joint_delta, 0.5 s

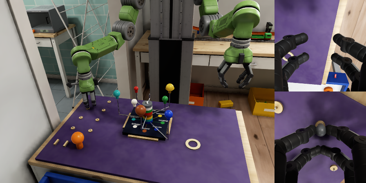R joints 20 -12 36 67 144 110 -82, 428 -326 819, 0 0 -100, -90 -44 0, 11, tips 19 -12 146, 18 15 146, -18 5 142, -18 -4 143. L joints 18 -24 56 84 111 158 9, 407 304 984, 0 0 -100, -11 99 0, 38, tips 19 27 146, 18 -27 146, -18 -27 146, -18 27 146. Torso joints 823. Base. Camera 1203 155 1408, -82 -25 -52, -26 96 -6

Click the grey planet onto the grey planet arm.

R498481532519475547477489t499535476i500451462m500461468r500539468 L500499500501500500500499t500499500i500500500m500501500r500499500 B500500500
